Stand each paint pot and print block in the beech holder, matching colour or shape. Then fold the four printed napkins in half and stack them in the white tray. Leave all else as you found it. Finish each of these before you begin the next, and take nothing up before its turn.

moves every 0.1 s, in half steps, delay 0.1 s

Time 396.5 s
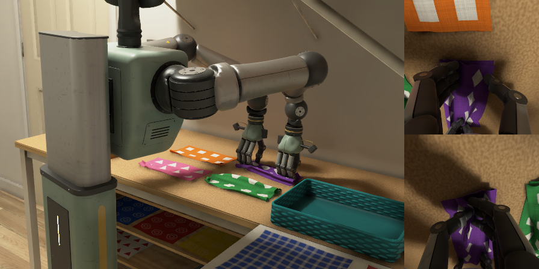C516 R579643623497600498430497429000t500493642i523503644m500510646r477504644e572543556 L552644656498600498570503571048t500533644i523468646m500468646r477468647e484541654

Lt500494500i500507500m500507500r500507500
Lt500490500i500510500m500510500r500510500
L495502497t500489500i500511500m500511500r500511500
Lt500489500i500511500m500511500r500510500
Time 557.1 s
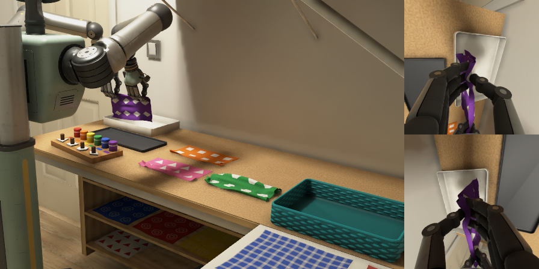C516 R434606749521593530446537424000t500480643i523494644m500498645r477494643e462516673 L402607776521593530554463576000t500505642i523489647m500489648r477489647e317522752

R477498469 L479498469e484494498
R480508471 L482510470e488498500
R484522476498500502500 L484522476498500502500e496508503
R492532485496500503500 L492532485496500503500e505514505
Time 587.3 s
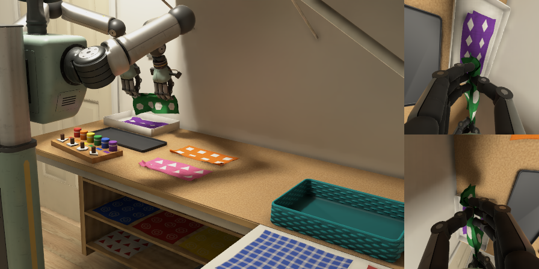C516 R464601742518593533456537418000t500493643i523503644m500511647r477506645e483517652 L428602762518593532544463582002t500508643i523496644m500488647r477494645e346510739

hold
hold
hold
hold
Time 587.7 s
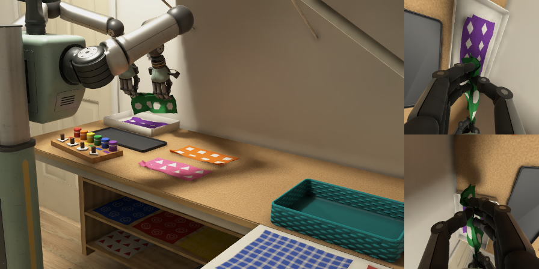C516 R464601743518593533456537418000t500493643i523503644m500511647r477506645e481517654 L427602763518593532544463582002t500508643i523496644m500488647r477494645e344510740

hold
hold
hold
hold
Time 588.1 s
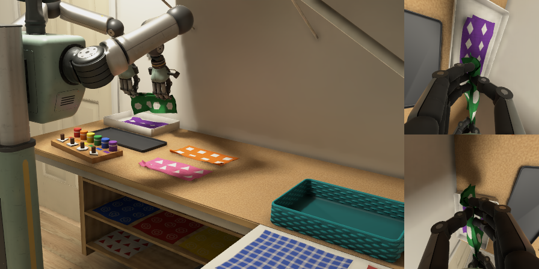C516 R463601743518593533456537418000t500493643i523503644m500511647r477506645e481517654 L426602763518593532544463582002t500508643i523496644m500488647r477494645e344510740

Li500494501r500494501
hold
Li500494502r500494501
Li500494502r500496501
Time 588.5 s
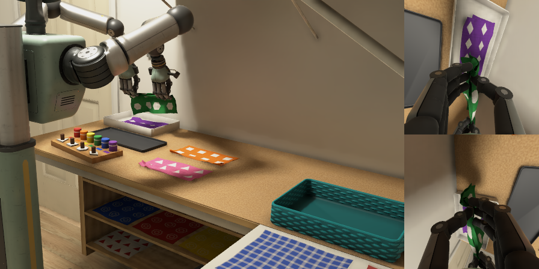C516 R464601743518593533456537418000t500493643i523503644m500511647r477506644e481517654 L427602763518593532544463582001t500507643i523492645m500488647r477489646e344510740

Li500494502
Li500496501
Rr500497500
hold
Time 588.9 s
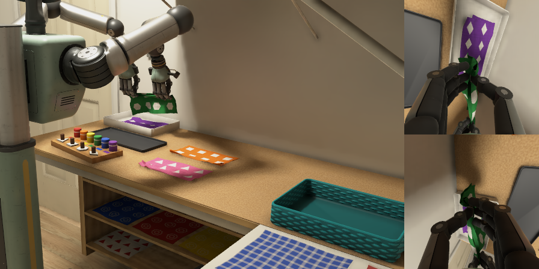C516 R464601743518593533456537418000t500493643i523503644m500511647r477506644e481517654 L427602763518593532544463582001t500507643i523486647m500488647r477486647e344510740

Rm500492497
Rr500498499
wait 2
Rt500500501i500504503m500497500r500505502
Rt500507497i500506502m500492497r500505501
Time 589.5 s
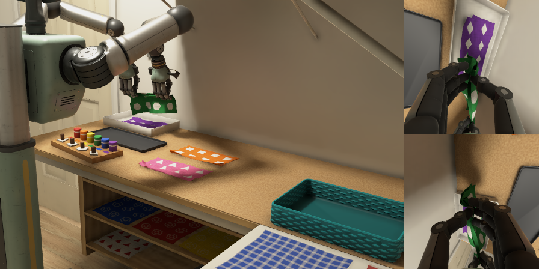C516 R464601743518593533456537418000t500493643i523503644m500511647r477505645e481517654 L427602763518593532544463582001t500507643i523486647m500488647r477486647e344510740

Ri500505501r500505501
Ri500504500r500504500
Ri500504500r500505500
Ri500505500
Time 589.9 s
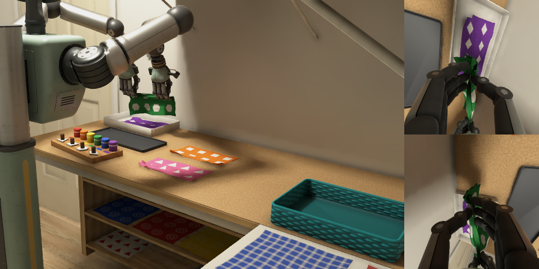C516 R464601743518593533456537418000t500494643i523509646m500511647r477511646e481517654 L427602763518593532544463582001t500507643i523486647m500488647r477486647e344510740

Ri500505501
hold
hold
hold
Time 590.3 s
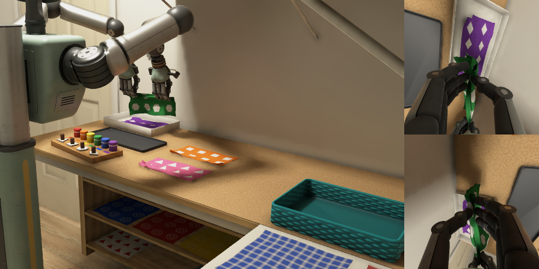C516 R464601743518593533456537418000t500494643i523514647m500511647r477514646e481517654 L427602763518593532544463582001t500507643i523486647m500488647r477486647e344510740

hold
hold
hold
hold
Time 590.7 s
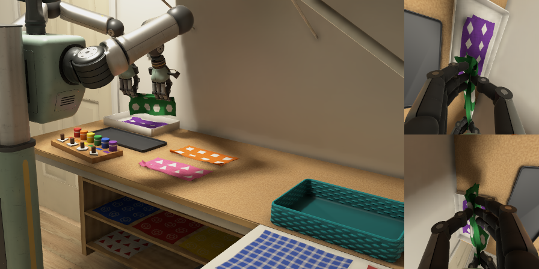C516 R464601743518593533456537418000t500494643i523515647m500511647r477515646e481517654 L427602763518593532544463582001t500507643i523486647m500488647r477486647e344510740

R497498507 L499500506
R496500513502502500500 L498500514502502500500
R495502521 L496500525
R494502527502502498500 L494502531502504498500
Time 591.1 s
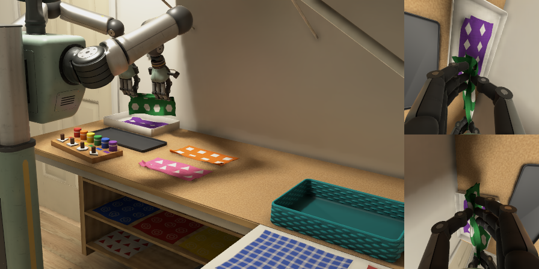C516 R463601745518593533456538419000t500494643i523515647m500511647r477515646e480517655 L426602765518593533545462581001t500507643i523486647m500488647r477486647e344511740

R492502529502504498500 L495502533
R492502529 L495502533502502498500
R494500529502502498500 L497502533502502498500
R494500529504504497500 L497500533504504497500
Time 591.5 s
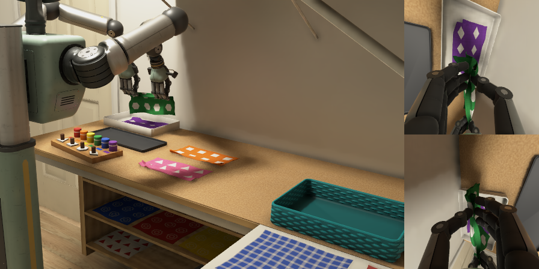C516 R462602752520592534454539420000t500494643i523515647m500511647r477515646e476518661 L426603773520592533546461580001t500507643i523486647m500488647r477486647e342512742

R494502527 L497500533
R494502527502502500500 L495502533502502500500
R494502529502504500500 L497502533502504500500
R494502529502504498500 L497500533
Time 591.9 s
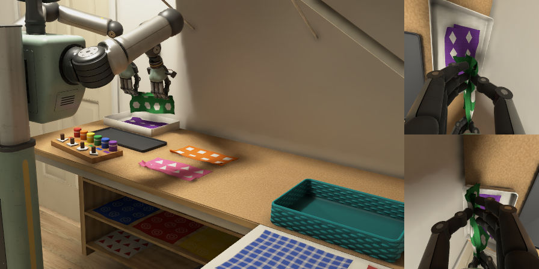C516 R461603759521591535453541422000t500494643i523515647m500511647r477515646e472520666 L425604781521591534548460578001t500507643i523486647m500488647r477486647e340514743

R494502527504502497500 L494500531504502497500
R494500527504502497500 L495502533504502497500
R494500527 L497502533502504498500
R494502529502504500500 L497502533
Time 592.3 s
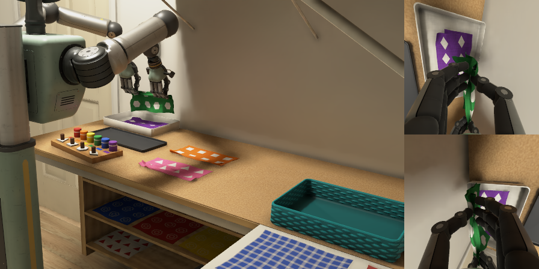C516 R460603766523590536452543424000t500494643i523515647m500511647r477515646e467522671 L424604789523591536549458576001t500507643i523486647m500488647r477486647e339516745

R494502529502504500500 L497502533502502500500
R494502529502502498500 L498500531504502499500
R496502527504502497500 L498500531504504497500
R494502527504504499500 L496502531e504508501
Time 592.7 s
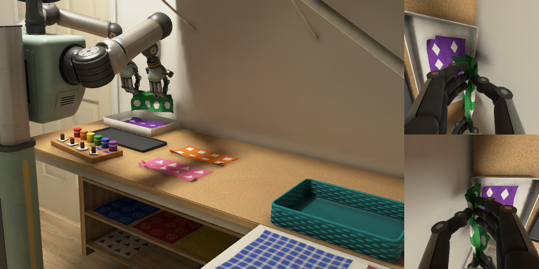C516 R458604773525590536450544425000t500494643i523515647m500511647r477515646e461524676 L424605796524590536550456575001t500507643i523486647m500488647r477486647e339518746

R496502527502504500500 L497502533502502498500
R498504527502504498500 L500504530504504497500
R503510524504502497500 L504512528
R507518523506500497500 L508516525504500497500
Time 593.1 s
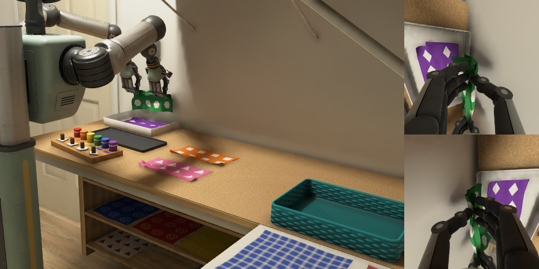C516 R458605780527589537449545427000t500494643i523515647m500511647r477515646e455527681 L423607804527589537551454573001t500507643i523486647m500488647r477486647e338519746

R513520520506500497500 L513518518506500497500
R514522516505500495500 L514522516506500497500
R512526510 L512524512504500497500e514540510
R507530507 L507530507502500498500
